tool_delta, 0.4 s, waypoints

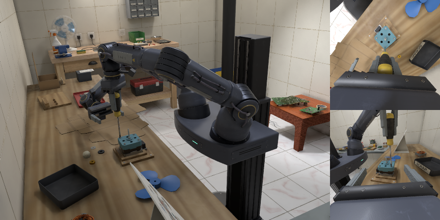R -278 509 1179, 65 7 -76, -76 0 -65, 110. L -223 413 1073, 0 100 0, -39 0 -92, 29. Base. Camera 640, -2 38 92, 100 5 0

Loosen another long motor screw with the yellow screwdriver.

R500500500 L499500502500500394471 B500500500
